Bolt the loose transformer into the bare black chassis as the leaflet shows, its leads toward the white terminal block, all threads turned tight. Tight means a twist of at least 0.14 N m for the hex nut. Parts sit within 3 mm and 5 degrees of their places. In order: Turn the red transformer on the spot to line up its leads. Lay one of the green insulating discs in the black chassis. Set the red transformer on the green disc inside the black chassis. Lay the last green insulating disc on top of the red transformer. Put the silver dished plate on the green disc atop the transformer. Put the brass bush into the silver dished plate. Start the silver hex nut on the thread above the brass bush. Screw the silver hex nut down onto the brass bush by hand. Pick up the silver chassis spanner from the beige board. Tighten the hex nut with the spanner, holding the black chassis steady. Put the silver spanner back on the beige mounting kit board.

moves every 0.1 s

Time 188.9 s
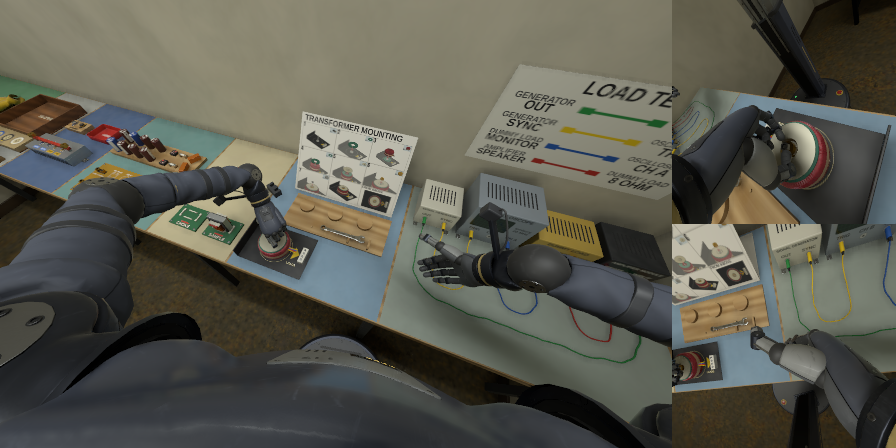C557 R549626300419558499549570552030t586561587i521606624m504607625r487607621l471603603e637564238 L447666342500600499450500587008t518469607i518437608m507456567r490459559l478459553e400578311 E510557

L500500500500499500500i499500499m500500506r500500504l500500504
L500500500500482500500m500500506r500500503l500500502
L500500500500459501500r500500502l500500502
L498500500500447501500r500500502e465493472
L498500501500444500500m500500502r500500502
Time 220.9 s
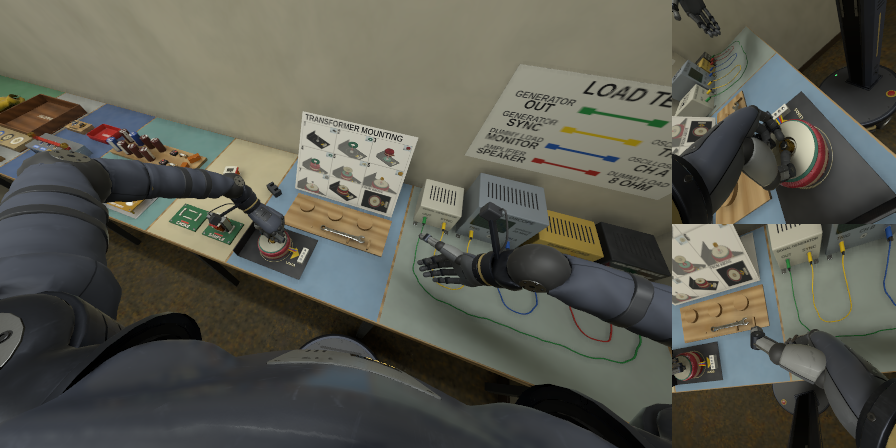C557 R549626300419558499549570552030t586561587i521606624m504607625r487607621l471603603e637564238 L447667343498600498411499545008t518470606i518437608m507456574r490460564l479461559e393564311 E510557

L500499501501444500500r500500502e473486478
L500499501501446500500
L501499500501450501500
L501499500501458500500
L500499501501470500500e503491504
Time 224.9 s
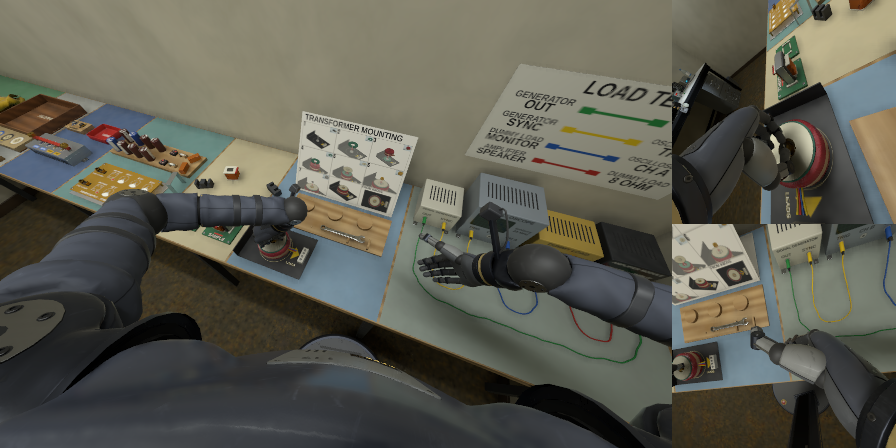C557 R549626300419558499549570552030t586561587i521606624m504607625r487607621l471603603e637564238 L446667342499600498599501484002t518466606i518442608m507456566r491460558l479460553e405585311 E510557

L499501501499554499500
L499501501499556498500e471477490
L499501501499556498500m500499498r499499499l500499499
L499501501500556499500
L500501502500556499500e470475481
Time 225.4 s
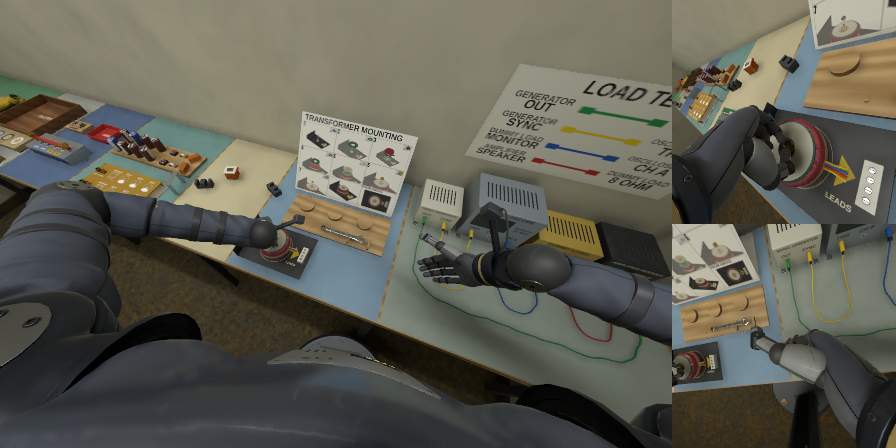C557 R549626300419558499549570552030t586561587i521606624m504607625r487607621l471603603e637564238 L446667343499600498537498407002t518466606i518442608m507455563r490459557l478459551e390573305 E510557

L500501502499556499500r500499499
L500501501499556498500e480475486
L500501501499556498500
L501502501499556498500
L501501501500553498500
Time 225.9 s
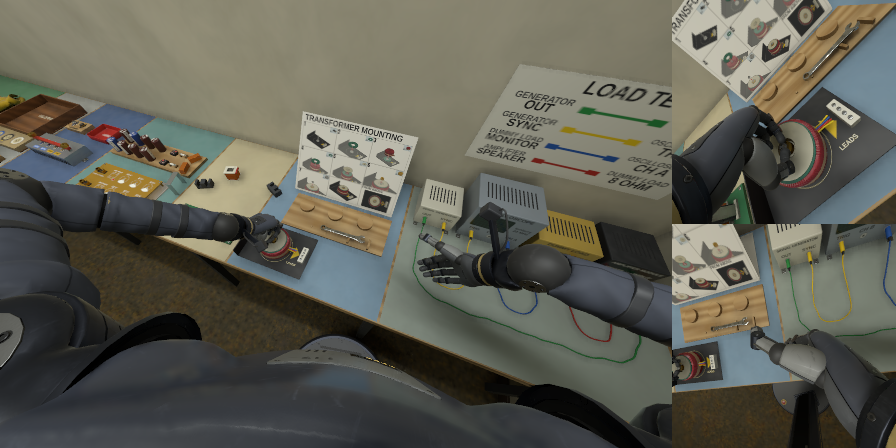C557 R549626300419558499549570552030t586561587i521606624m504607625r487607621l471603603e637564238 L447667343499600497438497422002t518466606i518442607m507455563r490458556l478459551e383560301 E510557

L500500501500539499500
L500500502500525499500
L500500502500518499500e511495511
L500500501500517500500e509498509
L500501501499517500500
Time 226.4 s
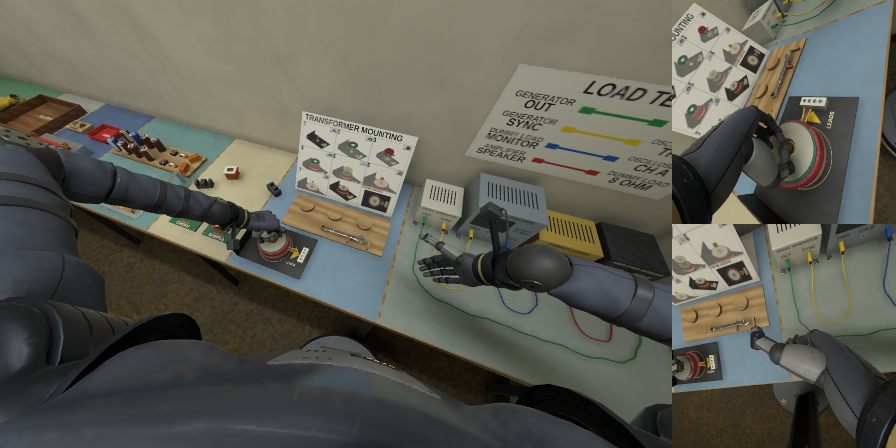C557 R549626300419558499549570552030t586561587i521606624m504607625r487607621l471603603e637564238 L446667343499600498408498460002t518466606i518442608m507455563r490458556l478459551e390553309 E510557

L500500501499518500500
L501500501500530499500e508509506
L502500501500546499500e511518507
L501501501500554499500e516525509
L501501501499556499500e521529511
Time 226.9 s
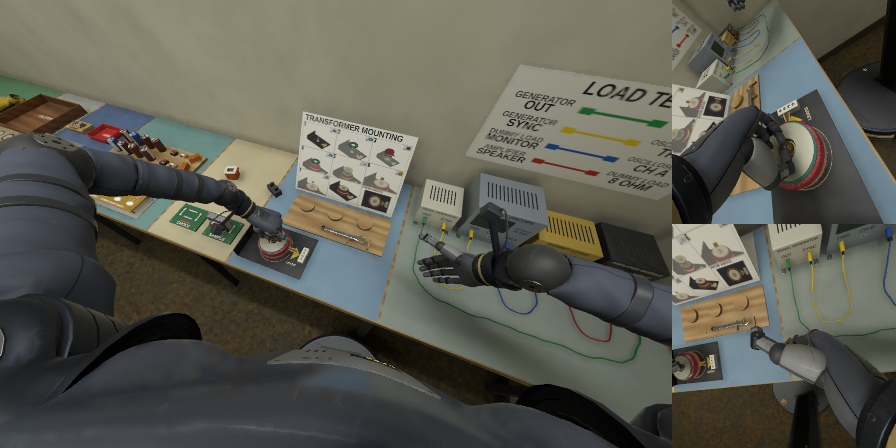C557 R549626300419558499549570552030t586561587i521606624m504607625r487607621l471603603e638564238 L447667343499600498405500530002t518466606i518443608m507455563r490458556l478459551e396559313 E510557

L501501500499555499500e527526514
L500501500499554499500
L500501501499537499500
L501501501500515500500
hold
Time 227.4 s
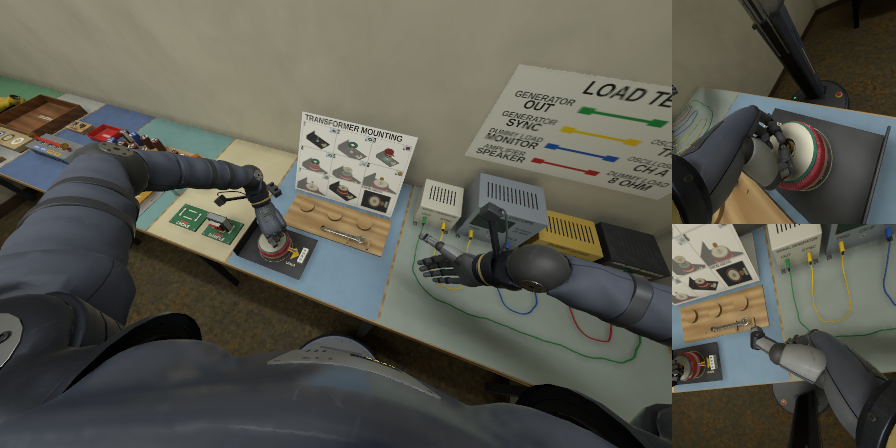C557 R549626300419558499549570552030t586561587i521606624m504607625r487607621l471603603e637564238 L446667342498600498450501587002t518466606i518442608m507455563r490458556l478459551e407566319 E510557

hold
Lt499494497i501507496r500499500
Lt500498499i501503499
Lt500501500i500499500r500501500
Lt500502500i500498500r500501500
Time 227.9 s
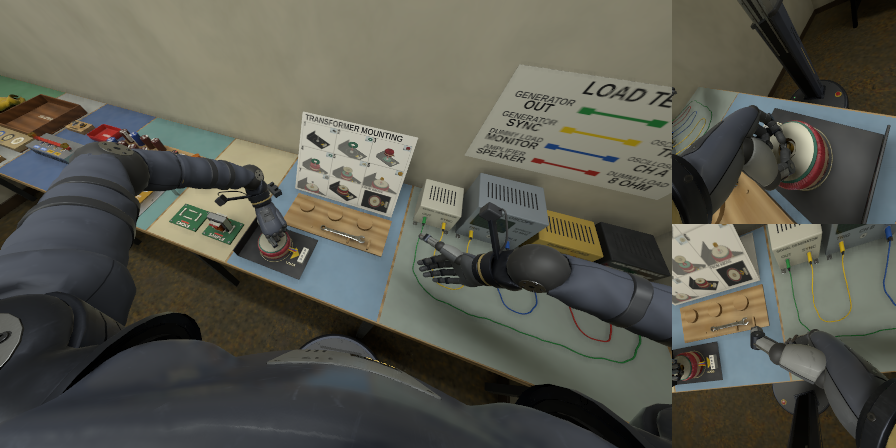C557 R549626300419558499549570552030t586561587i521606624m504607625r487607621l471603603e637564238 L447667342498600498450501587003t518467606i519442608m507455563r490458556l478459551e407566320 E510557

Lt500504502i499497500
L500500500t500504500i499497500
Lt500501500
Li500498500m500501503r500501502l500501501
Li500498500m500501506r500501504l500501503
Lt499500500m499500507l501503504
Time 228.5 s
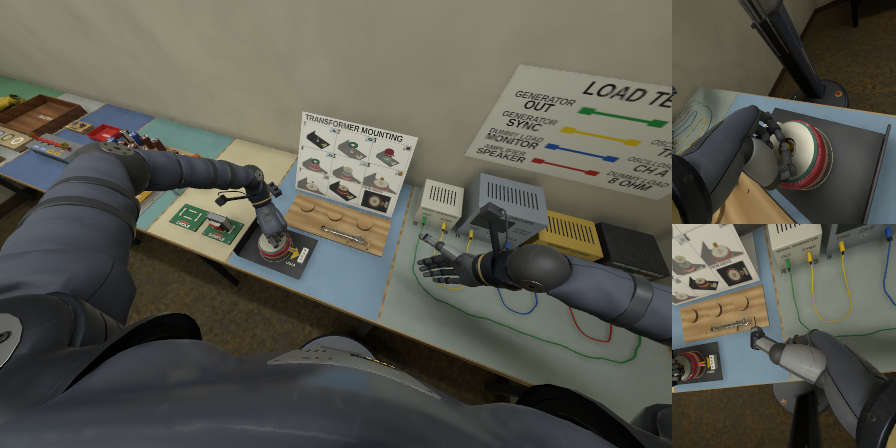C557 R549626300419558499549570552030t586561587i521606624m504607625r487607621l471603603e637564238 L447667342498600498450501587007t518469606i518438608m507456565r490459558l478459552e407566320 E510557

L500500500500499500500t499500500m499500506r500501506l501501505
L500500500500482500500m500500505
L500500501501459501500m500500502r500500504l500500503
L498500501501447501500m500500502r500500502
L499500500501444500500m500500502r500500502l500500502
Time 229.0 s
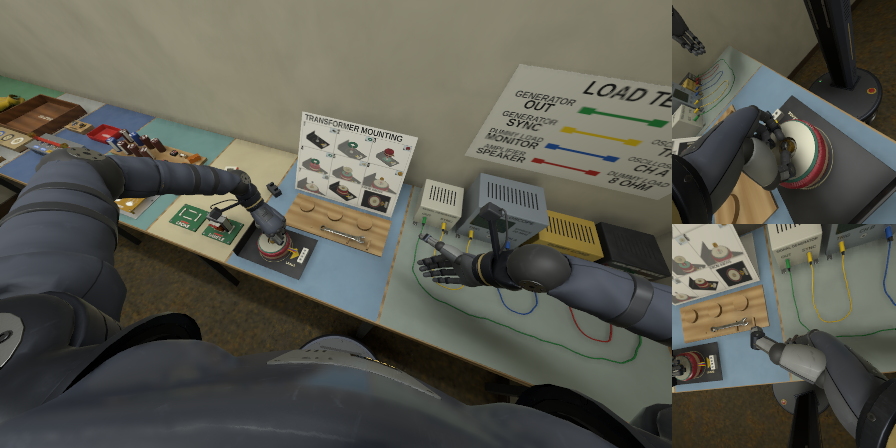C557 R549626300419558499549570552030t586561587i521606624m504607625r487607621l471603603e637564237 L447667343498600498421499561008t517469606i518437608m506456572r490460564l479461558e397565313 E510557

L499500500501443500500
L500499500501444501500
L500499500501454501500
L500499500501467500500
L500500500501474500500
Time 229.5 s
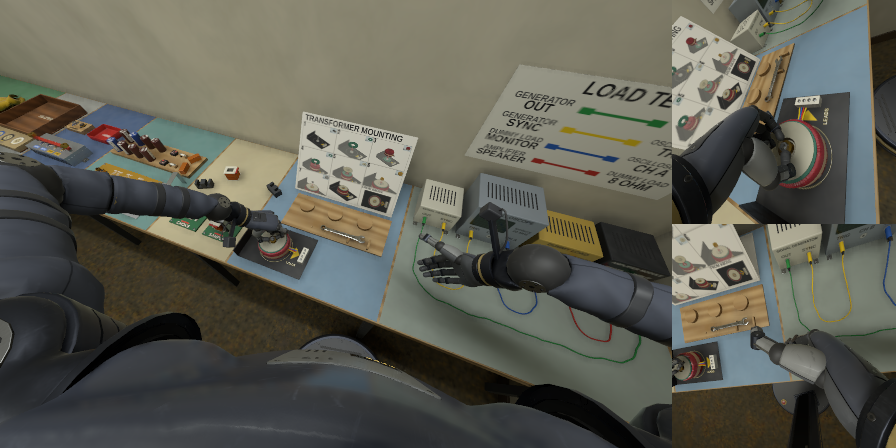C557 R549626300419558499549570552030t586561587i521606624m504607625r487607621l471603603e637564238 L446667343498600498406498467008t517469606i518437608m506456574r490460566l479461559e386559305 E510558

L500500501501475500500
L501499501501476500500e507486509
L500499500501477501500e503496503
L499501499500478502500
L499501499500478501500e496508495
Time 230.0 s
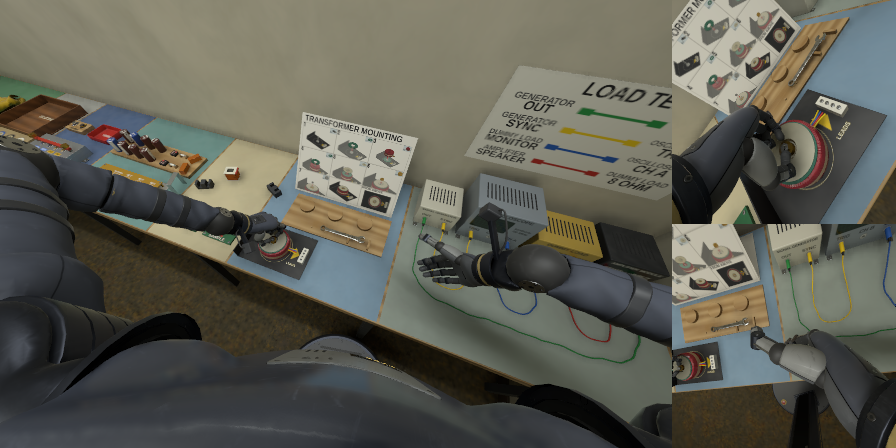C557 R549626300419558499549570552030t586561587i521606624m504607625r487607621l471603603e637564238 L446668343498600498429497429008t517470607i518437608m506456574r490460566l479461559e388554307 E510557

L499501499501478500500
L499500500501473500500e492518489
L500499501501460501500e493528487
L499500500501449502500e500536491
L499500499501445502500
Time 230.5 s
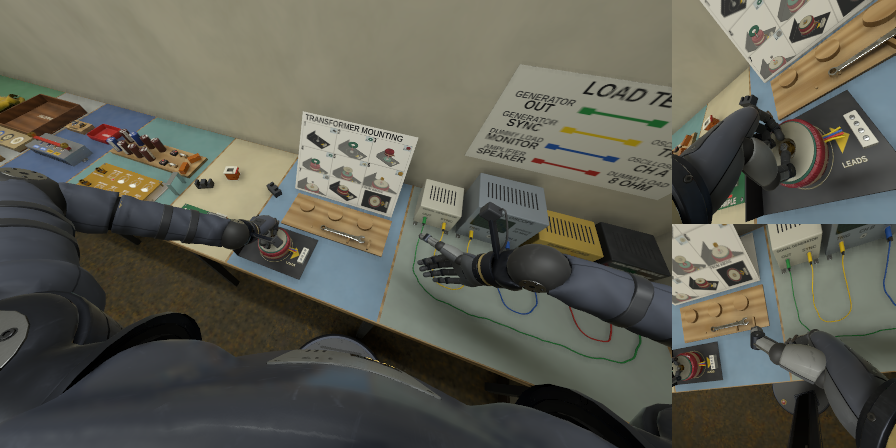C557 R549626300419558499549570552030t586561587i521606624m504607625r487607621l471603603e637564238 L446667343498600498477498403008t517470607i518437608m506456574r490460566l479461559e385566302 E510558

L500500499501444501500
L500500500501444501500e530525519
L500500501501444502500
L501500501502444502500
L501500500502444502500e532522512
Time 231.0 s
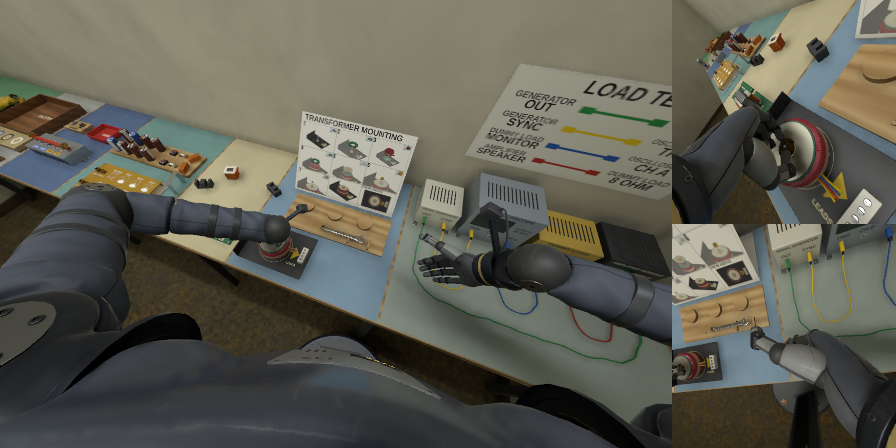C557 R549626300419558499549570552030t586561587i521606624m504607625r487607621l471603603e637564237 L446667342499600498580500440008t517470607i518437608m506456574r490460566l479461559e399580309 E510557

L501500500501445502500
L501499501501453502500
L501500500500474501500
hold
hold
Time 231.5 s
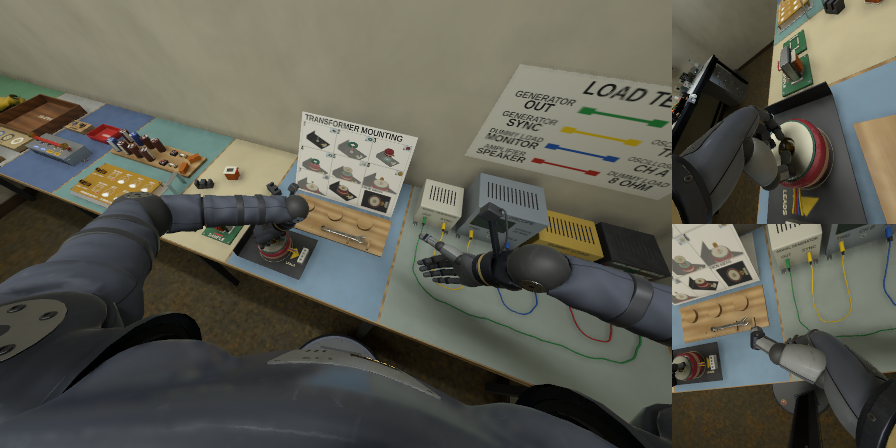C557 R549626300419558499549570552030t586561587i521606624m504607625r487607621l471603603e637564237 L446667342498600497600502500008t517470607i518437608m506456574r490460566l479461559e408587311 E510557

L499499501t500497500i500503500
Lt500495500i500505500
hold
Lt500501500i501505500
Li501505500
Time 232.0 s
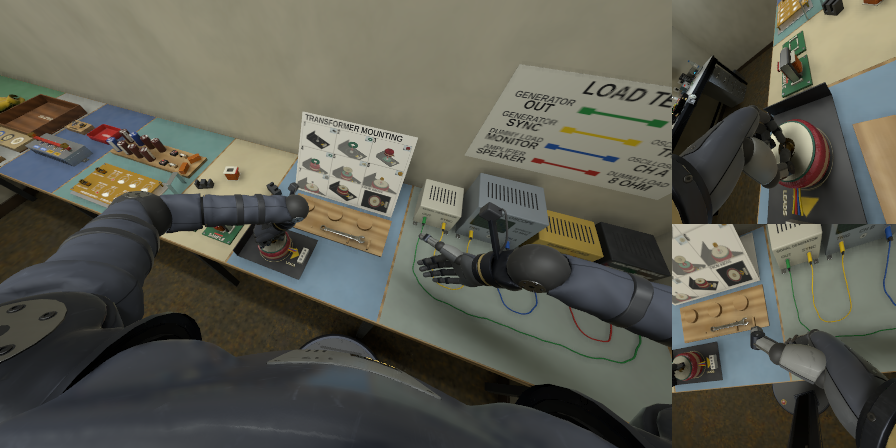C557 R549626300419558499549570552030t586561587i521606624m504607625r487607621l471603603e637564238 L446667342498600497600502500003t517466607i518441608m506456574r490460566l479461559e408587311 E510557

L499500500500503500500i500501499
L499500501500521499500t500497498i500502498m500500499r500500499e492491501
L500501501500539499500t501494497i501504496m500500497r500500497l500500497
L500500501499548499500l501500497
L499500500499550499500i501506497m500500497r500500497e475480492
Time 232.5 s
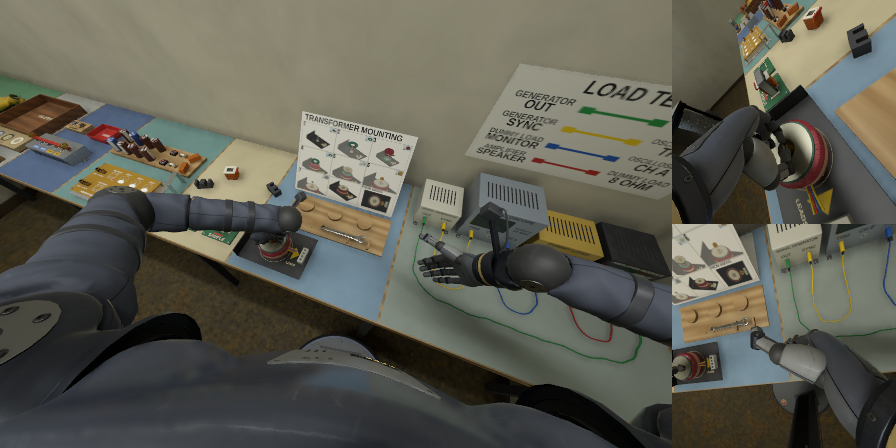C557 R549626300419558499549570552030t586561587i521606624m504607625r487607621l471603603e637564238 L446667343498600498588501453003t518467606i519442607m506456572r490460563l479461557e401582310 E510557

L499500501499550498500t500494497m500500497r500500497l501499498
L499500501499550498500i501507497m500500497l500500498
L499500501499550499500m500500497r500500497l500500498e471477484
L499500501500550499500t499493496m500500497r500500497l500500498
L499501501499549498500m500500497l500499498e476477484
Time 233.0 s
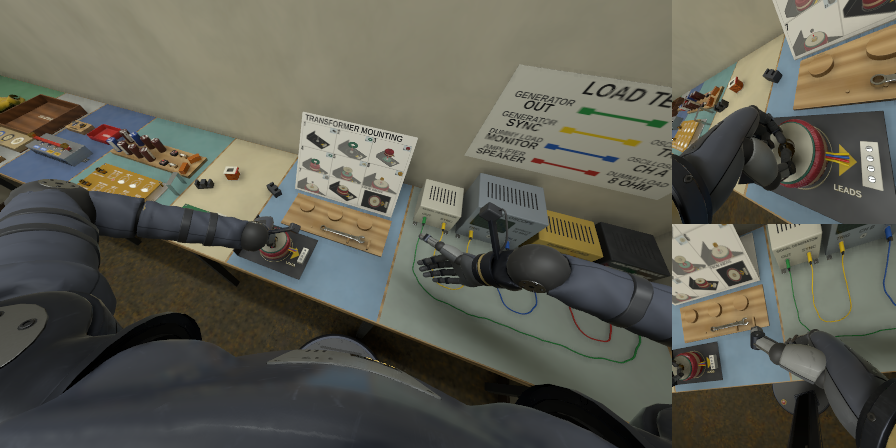C557 R549626300419558499549570552030t586561587i521606624m504607625r487607621l471603603e637564238 L446667343498600497523498403003t519467607i519443608m507456568r491460560l479460554e387571303 E510558

L498501501499549498500
L498501501499550498500m500500497r499499498l500499498
L499501501499550498500
L500501501499550498500
L500500503500547498500m500499499r500498499l500499499
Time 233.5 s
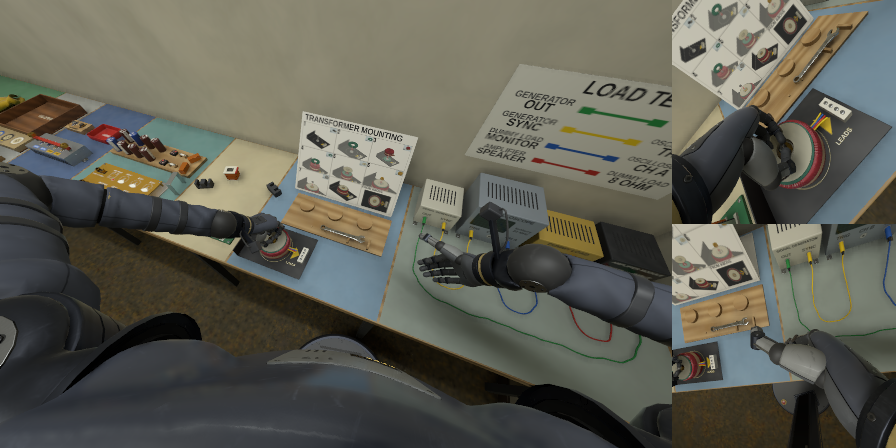C557 R549626300419558499549570552030t586561587i521606624m504607625r487607621l471603603e637564238 L447667342499600496429496430001t519466606i519443608m507456563r490459557l478459552e384558303 E510557

Re500500500 L498499505500535499500t498493497i502508496e520480523
L497499505500523500500e513491513
L496500504499519500500
L497500504500517500500
L497500504500516500500
